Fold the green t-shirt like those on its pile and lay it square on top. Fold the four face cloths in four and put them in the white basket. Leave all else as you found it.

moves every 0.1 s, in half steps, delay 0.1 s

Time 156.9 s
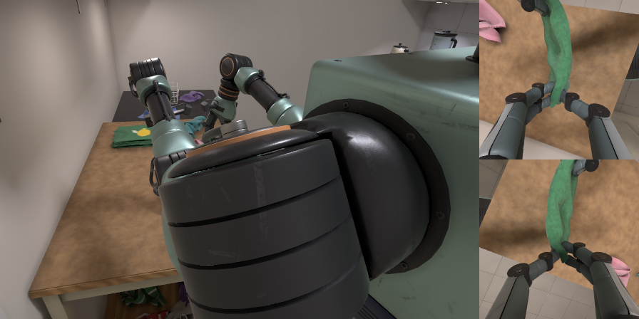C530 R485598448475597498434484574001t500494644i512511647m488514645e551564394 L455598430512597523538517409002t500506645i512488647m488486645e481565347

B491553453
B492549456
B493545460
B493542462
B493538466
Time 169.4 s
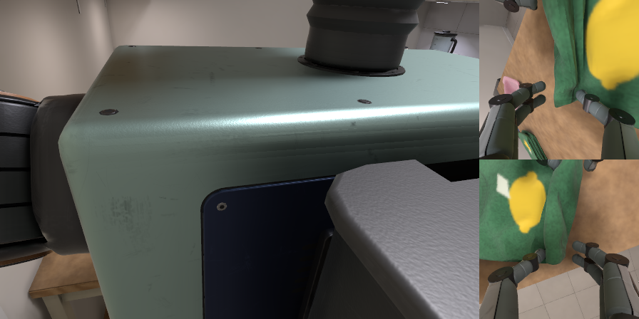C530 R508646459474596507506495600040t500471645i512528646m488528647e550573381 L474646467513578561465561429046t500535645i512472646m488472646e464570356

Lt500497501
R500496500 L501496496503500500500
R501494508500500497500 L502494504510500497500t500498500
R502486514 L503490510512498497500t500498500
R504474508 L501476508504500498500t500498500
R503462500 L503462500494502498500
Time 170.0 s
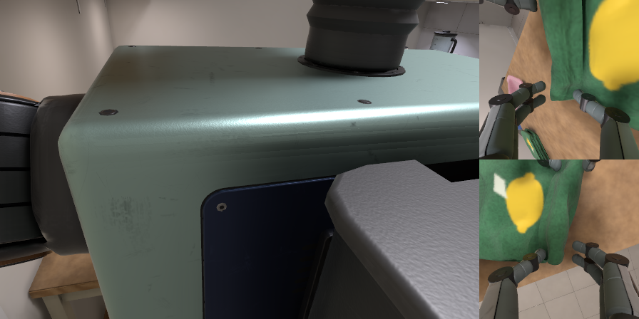C530 R508645461475597506506495600040t500471645i512528646m488528647e550568385 L474645468514575565466565432042t500530646i512472646m488472646e464571356

R500454490501500498500 L500450493483502500500
R497452483501498498500 L499450484476500500500
R497458478501492498500 L494450478474494496500
R495464476503486500500 L492462470473488493500
R493470475503482500500 L489470465474486491500
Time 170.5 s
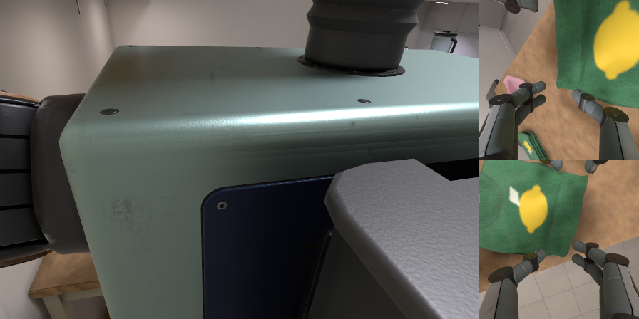C530 R508635459476597507503494600039t500471645i512528646m488528647e549574380 L474635467515584552468554422040t500529646i512472646m488472646e465568358

R492474474503482500500 L485472459476486492500
R490480473503484500500 L483478455480488493500
R487482473503484500500 L484482454482488494500
R487486473503486500500 L484486454483488493500
R489488475503488500500 L483488455483490493500
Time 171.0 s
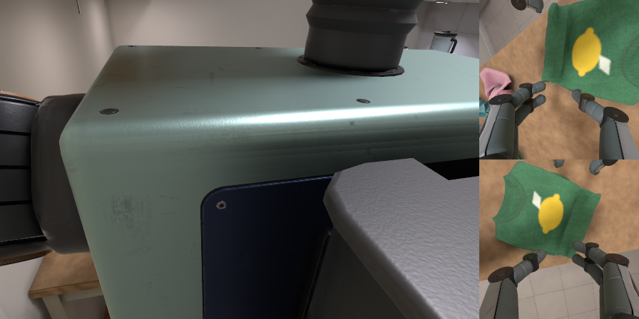C530 R506629453475597505487491599039t500471645i512528646m488528647e548580375 L470629456516592535482538409040t500529646i512472646m488472646e465572355

R489492475502488501500 L483492455485490494500
R488492476502488501500 L482492457486490495500
R489494475503488500500 L480494456486492495500
R488494476503490500500 L482496457488492496500
R490496480503492500500 L486496465490494497500
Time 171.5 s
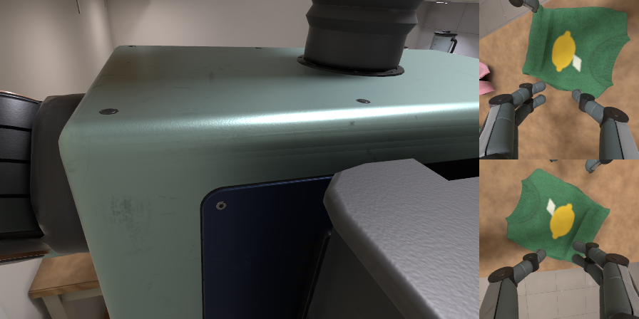C530 R502626447474596505476489596039t500471645i512528646m488528647e545583370 L465627444519595524493525404040t500529646i512472646m488472646e463578351

R493498485 L492498474492496497500
R498498493500498500500 L497496488
L499498494
hold
hold
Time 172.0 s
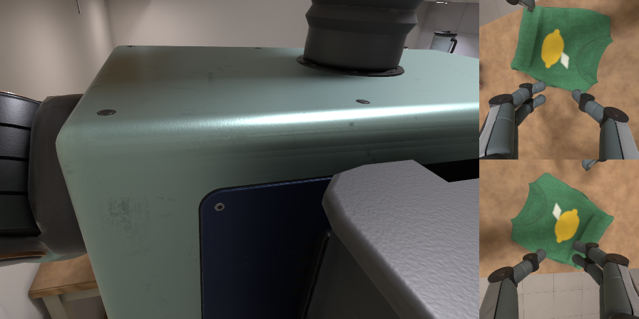C530 R500626444474596505472488595039t500471645i512528646m488528647e544584368 L463626439520596519497520402040t500529646i512472646m488472646e462581349

hold
hold
L500498500
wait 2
L501498498
B500498502
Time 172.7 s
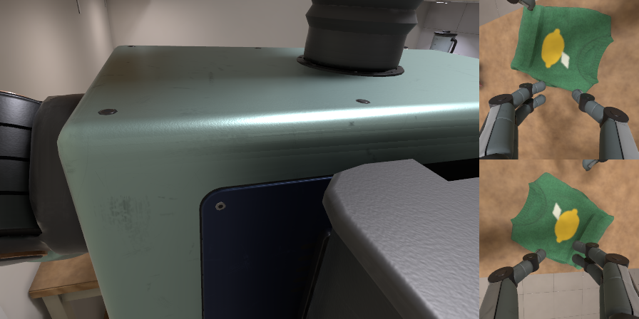C530 R501626444474596505472488595039t500471645i512528646m488528647e544584368 L463626439520596519497520402040t500529646i512472646m488472646e462580349

B501494506
B501487512
B502480518
B502474524
B503468530
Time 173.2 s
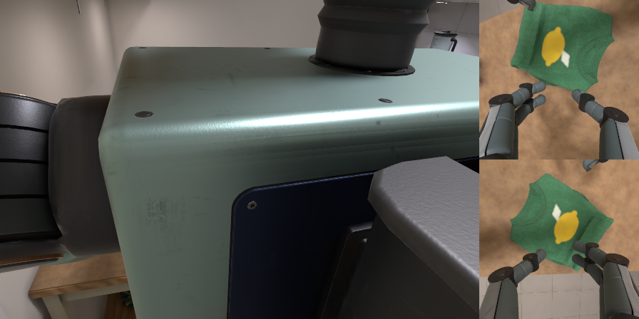C530 R499626445474597504469488594039t500471645i512528646m488528647e546584370 L462627439519596520500520402040t500529646i512472646m488472646e465580349

B503464535
B504459540
B505453545
B506449548
B507444553
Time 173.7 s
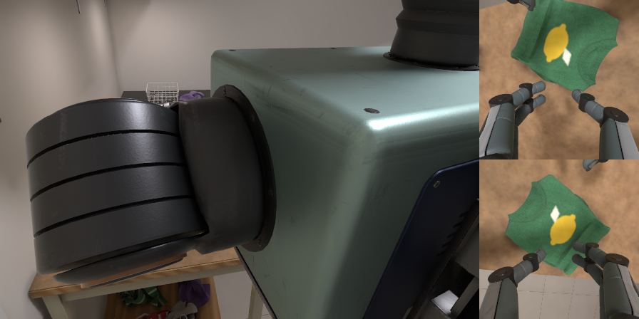C530 R497626448474597500456488589039t500471645i512528646m488528647e554584381 L461626437516596523514520403040t500529646i512472646m488472646e476580348

B507441557
B507438560
B508434563
B509433564
B510430567
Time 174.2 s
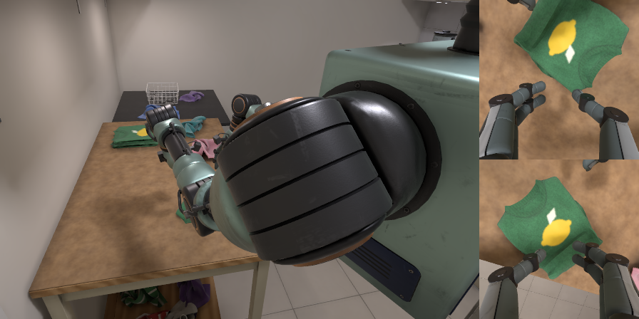C530 R493626453474596494437488577039t500471645i512528646m488528647e562584400 L460626434511596526535520409040t500529646i512472646m488472646e494580351

B509429568
B509428569
B510427570
B510428569
B509431566
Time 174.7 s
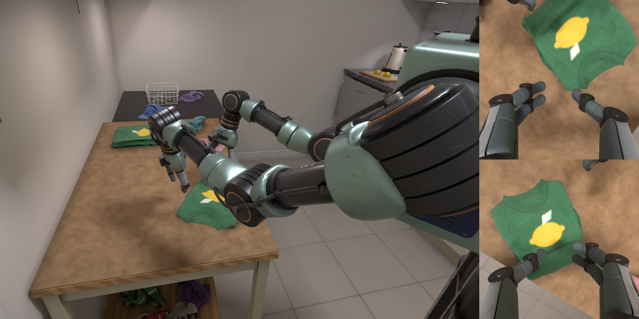C530 R486626458477596488419488558039t500471645i512528646m488528647e567584425 L459626431504596528558520421040t500529646i512472646m488472646e514580360

B508433565
B508435563
B508436562
B508439559
B507444554
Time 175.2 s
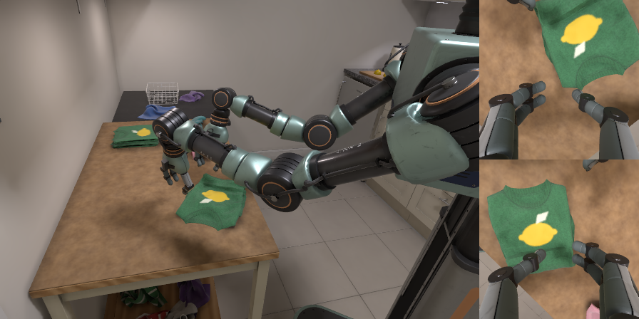C530 R478626460480596482408488536039t500471645i512528646m488528647e565584448 L459626427497596528575520438040t500529646i512472646m488472646e530580372

B506448549
B505451546
B504457542
B504462537
B503467531
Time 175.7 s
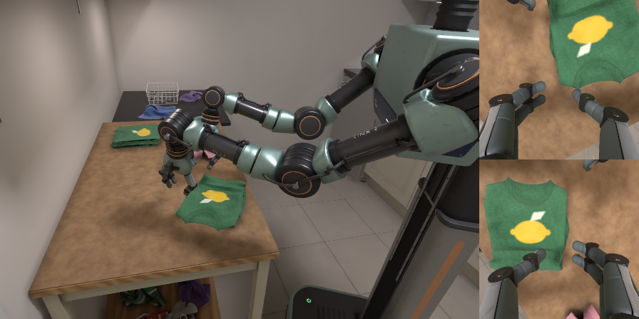C530 R472626461484596479402488518039t500471645i512528646m488528647e560584465 L460627426492596526586520453040t500529646i512472646m488472646e540580384

B502473525
B502480520
B501486514
B500492507
B500497503
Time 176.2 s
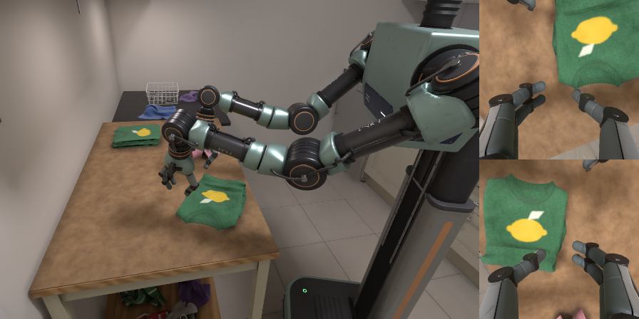C530 R470626461486596477401488509039t500471645i512528646m488528647e556584473 L460626425489596525590520461040t500529646i512472646m488472646e543580390

B500497504
B499491508
B498484513
B497479517
B496473522
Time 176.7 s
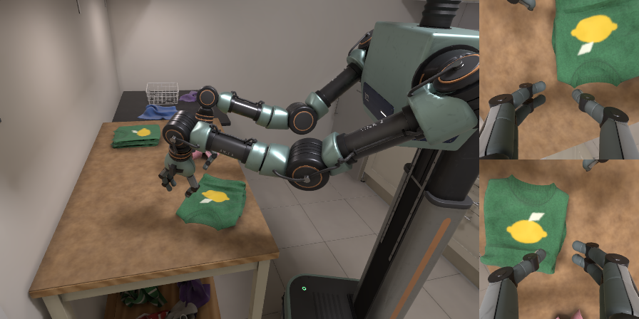C530 R469626460487597478401488506039t500471645i512528646m488528647e556584475 L461627423489596526591520463040t500529646i512472646m488472646e545580392

B496469526
B496463531
B496459535
B495455539
B495451542
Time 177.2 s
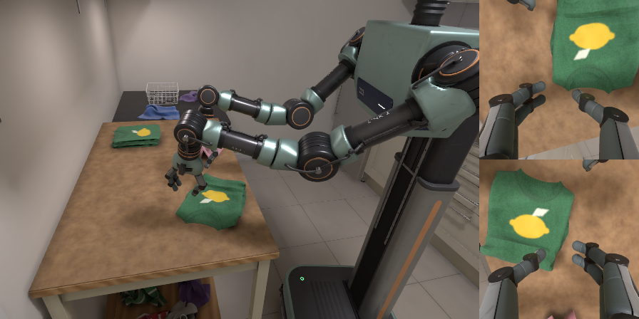C530 R470626462489597476401488496039t500471645i512528646m488528647e554584486 L466627424486596524594520473040t500529646i512472646m488472646e553580402

B495447545
B494444548
B494440551
B494437554
B494433557
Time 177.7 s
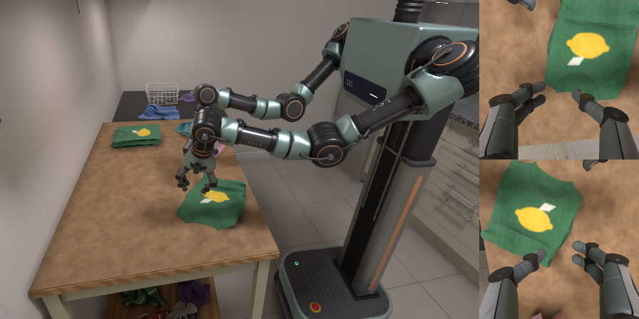C530 R471626464494596475403488478039t500471645i512528646m488528647e549584502 L473627426482596521597520490040t500529646i512472646m488472646e562580419

B494432558
B494431558
B494429560
B494429561
B494427563
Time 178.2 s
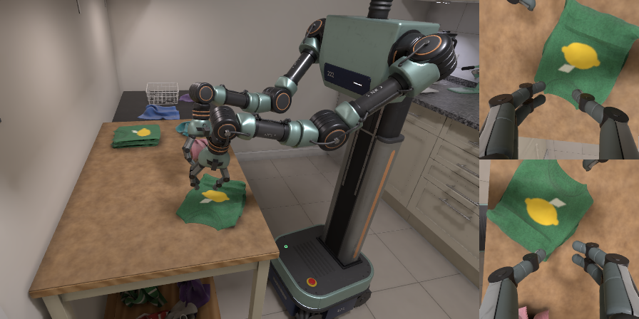C530 R471626467499596474410488457039t500471645i512528646m488528647e539584521 L481626430478596516597520512040t500529646i512472646m488472646e570580444

B494426563
B493427562
B493429561
B494429561
B494431558
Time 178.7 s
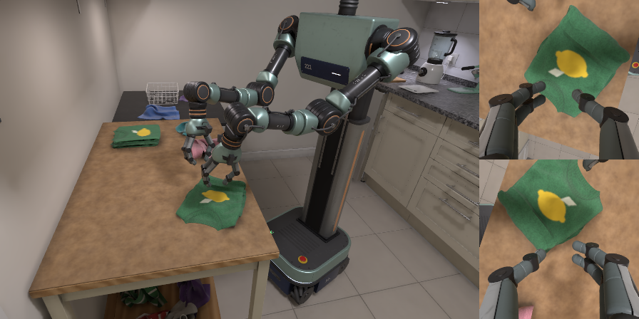C530 R470626469506596474423488437039t500471645i512528646m488528647e523584538 L489626436475596511591520535040t500529646i512472646m488472646e572580470

B494434556
B494437554
B495439552
B494442550
B494446546
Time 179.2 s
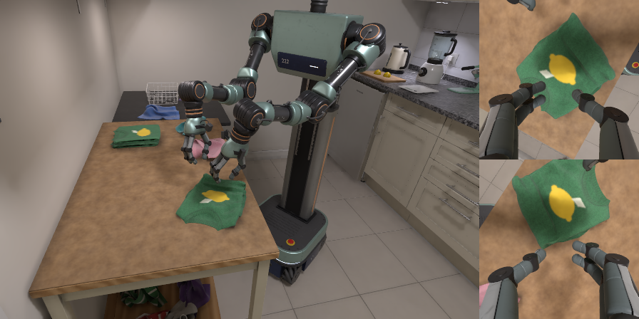C530 R469626471511596476439488422039t500471645i512528646m488528647e506584550 L494626443473596505582520554040t500529646i512472646m488472646e568580495

B495449544
B495452541
B495458536
B496462532
B496466529
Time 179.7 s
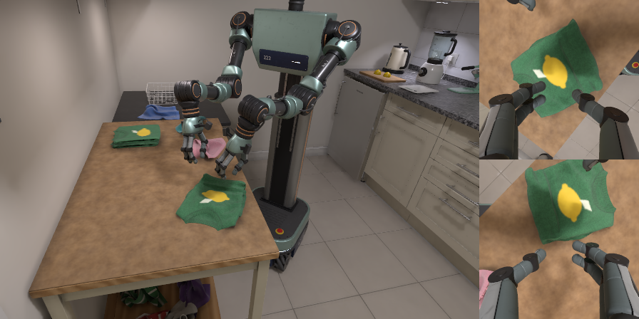C530 R468626473515596478452488413039t500471645i512528646m488528647e492584557 L497626449473596500572520567040t500529646i512472646m488472646e562580512

B497472524
B497478519
B498483515
B498488510
B499493506
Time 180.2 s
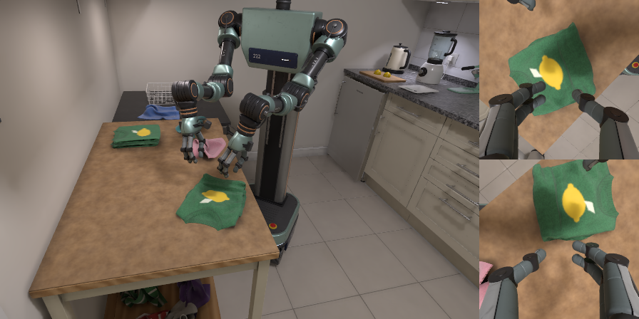C530 R467626473517596480460488409039t500471645i512528646m488528647e483584559 L498626453473596498566520573040t500529646i512472646m488472646e558580520

hold
hold
hold
R508504503500496500500t500498500i500502500m500502500 L508502506500498500500t500502499i500498500m500498500
R511512505497494500500 L513508512502496501500
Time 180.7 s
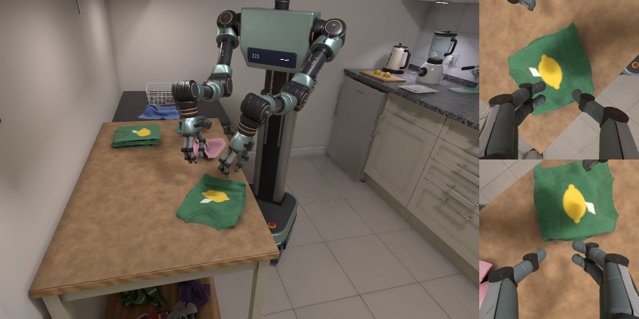C530 R467626473517596480461488409039t500471645i512528646m488528647e482584559 L499627453472596498565520573040t500529646i512472646m488472646e557580522

R517520507497490500500 L521518518503492502500m500499500
R522526507497486500500 L527522520504490501500t500501500
R522530504497484500500 L526528522504488501500
R519534504496484502500 L523530519504488501500
R514536505496484502500 L519534519504488501500
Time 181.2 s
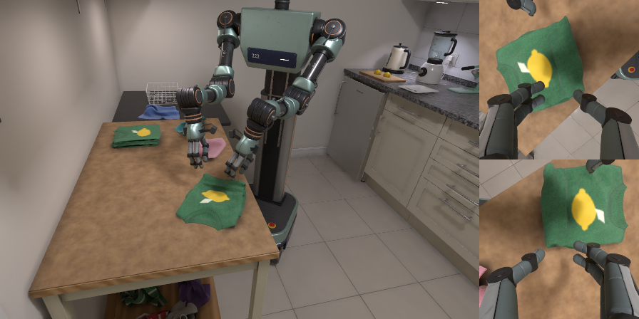C530 R472633474519596480471486405043t500469645i512530646m488529647e485586561 L505632457472596498559519579044t500531645i512470646m488470646e561587526

R511536505497486500500 L514536515503488502500
R508536503498492499500 L509538514502492501500
R506536502 L506540512502496501500
R505536504 L503540510
R503536502 L502540507
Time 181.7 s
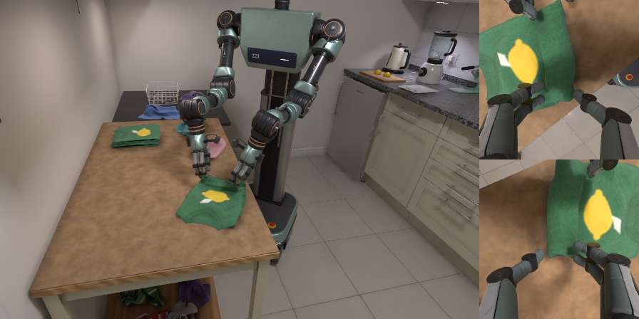C530 R475643474521596480480484403043t500469645i512530646m488530647e486588563 L508643461471596499552517584044t500531645i512470646m488470646e564591531

R503530502 L501532506
R500520503 L501522506
L500510503
R500500503
hold
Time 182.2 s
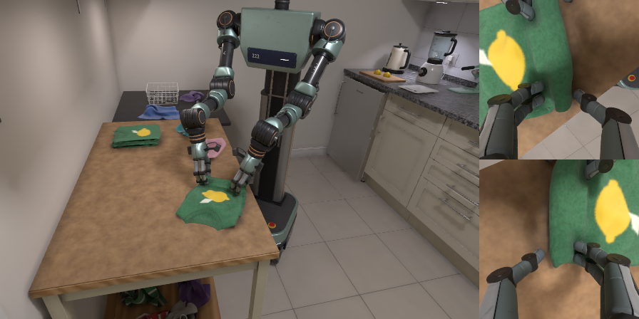C530 R475651474521596480480484403043t500469645i512530646m488530647e485588563 L508651461471596499551517584044t500531645i512470646m488470646e565592531

R502498501 L500498503
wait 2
R502500501 L500500503
R502502501 L499502502
R502504501 L499502502
R502504501 Lm500500501
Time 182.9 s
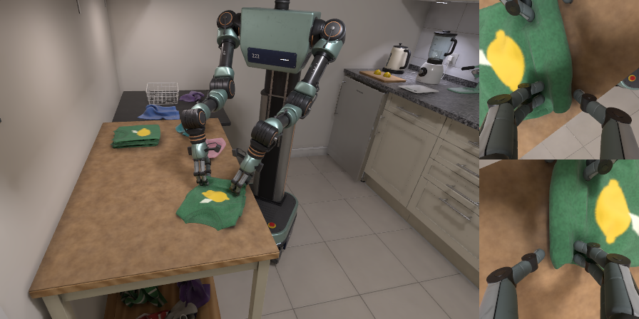C530 R475651474521596480480484403043t500469645i512530646m488529647e485588563 L508651461470596499551517584044t500531645i512470646m488470646e565592531

R502504501m500501500 L500502503
R502506501
L499502502501500498500
R502504501t500499501 L499504502
hold
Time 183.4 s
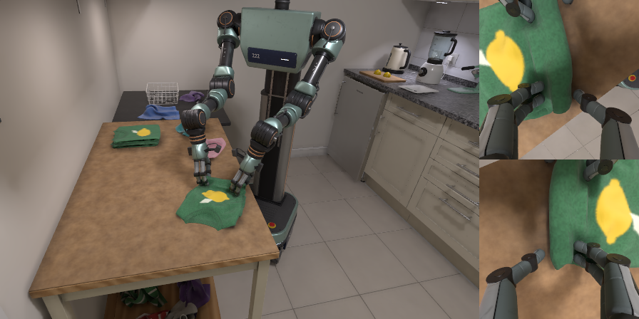C530 R475651474521596480480484403043t500469645i512530646m488530646e485587562 L508651462471596499551517584044t500531645i512470646m488470647e565592531

L499504502
Lt500501500
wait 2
Lm500499500
Rt500504500i500496500m500496500 Lt500496501i500504501m500505500
Rt500505500
Ri500496500m500495500 Lt500495500i500505500m500505500
R502504501t500505500i500496500m500495500 Lt500494500i500506500m500506500
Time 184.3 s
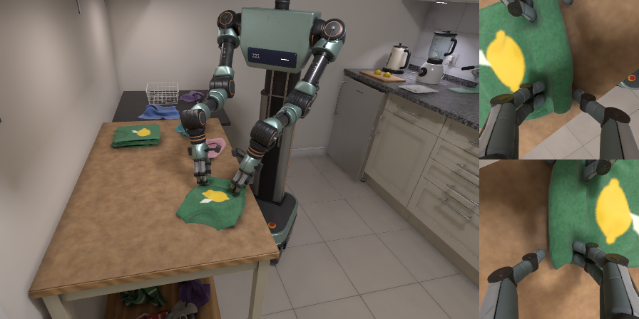C530 R475651474521596480480484403040t500470646i512527646m488528646e485587562 L508651462471596499551517584041t500530646i512473647m488472647e565592531

Rt500505500i500496500m500495500 Lt500494500i500506500
Rt500505500i500496500m500495500 Lt500494500i500505500m500506500
Rt500506500i500496500m500495500 Lt500494500i500506500m500506500
Rt500506500i500495500m500495500 L502506504t500494500i500506500m500506500
Rt500506500m500494500 Lt500494500i500506500m500502500
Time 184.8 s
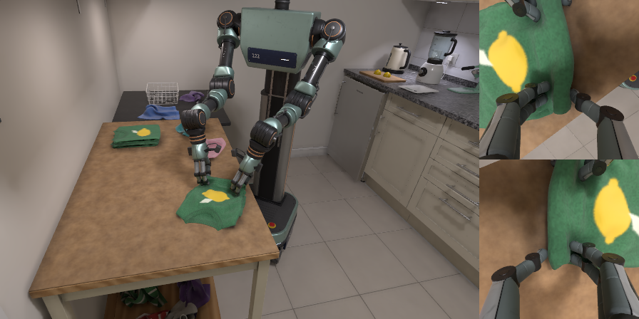C530 R475651474521596480480484403031t500475646i512523646m488524647e485587562 L507651461471596498551517584027t500522646i512480647m488475647e565592531

Rt500506500i500495500 Lt500494499i500506499m500502499
Rt500506500i500495500m500494500 Lt500494499i500506499
R502504504t500506500i500495500m500493499 Lt500494500i500506500
R502506504t500506500i500494500m500493499 Li500505500m500501500
Rt500506500i500494500m500497499 Lt500495500i500506500
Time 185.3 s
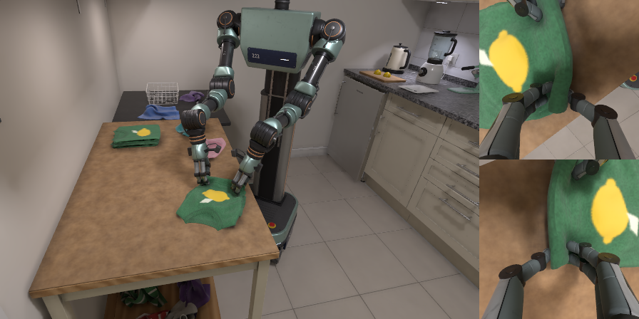C530 R475651473520596479480483403019t500483646i512519647m488521648e485587562 L507651461471596498551517584016t500514646i512486647m488475647e565592531

R502506507t500506499i500493499m500498499 Lt500494500i500507499
Rt500507499i500493499 L502506504t500494499i500508499m500501500
Rt500507499i500492499 Lt500494500i500508499
R504508505m500499500 Lt500493499i500503498
Rt500506500i500497499 Lt500496499i500506498
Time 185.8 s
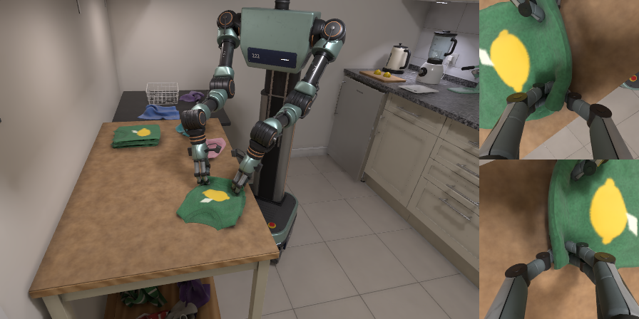C530 R475652473520596479480483404011t500490646i512516648m488521647e485587562 L507651461471596498551517584011t500509647i512488649m488474646e565592531

R502506507t500506500 Lt500486493i500516494m500511498
Rt500506499 L502506504t500477486i500524489m500519494
R502508504t500504498i500493498m500497499 Lt500473482i500528486m500523492
Rt500513493i500484494m500488496 Lt500474483
Rt500521487i500477490m500480493 L504506505t500475484i500527487m500516494
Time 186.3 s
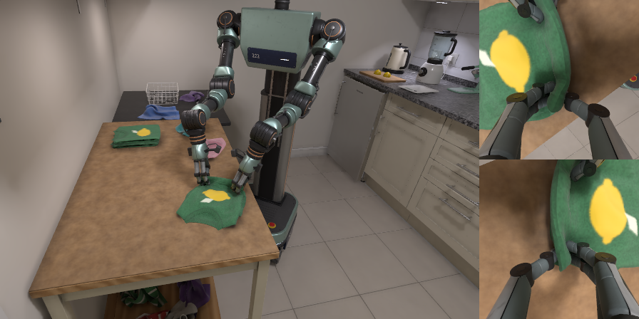C530 R475652473520596479480483404007t500495646i512516648m488522647e485587562 L507652461470596498551517584004t500505645i512488648m488481645e565592531

R502506507t500526483i500473488m500477491
Rt500524484m500479492 L504508505
hold
L504506505
R502508507 Lm500515495
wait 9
R499498502 L503498500
R495488496504500501500 L500488493502498497500
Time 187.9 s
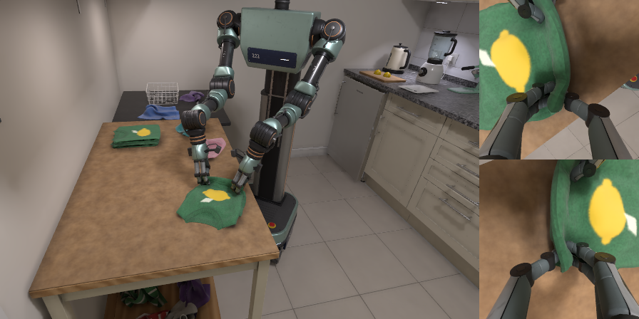C530 R475652473520596479480483404003t500497644i512515648m488518646e485587562 L507652461470596498551517584004t500505645i512488648m488482644e565592531

R490474490506500499500 L498474486504496495500
R487460483506500499500 L494460481504496495500
R487454483 L491454481
R489452485500502503500 L492452484
R489454487 L492454487498500499500
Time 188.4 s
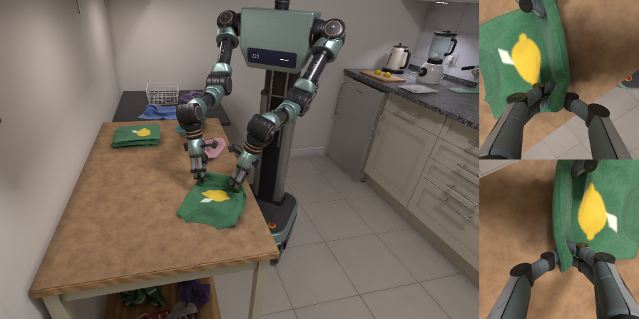C530 R472643469520596482480486403002t500497644i512515648m488517646e482582557 L505643457473596500550514586002t500505645i512488648m488484644e562587526

R492454487499500502500 L491454486
R492454487498500503500 L491454486
R492452487 L492454487
R493452490 L493452490498500499500
R494450491499500502500 L493450490
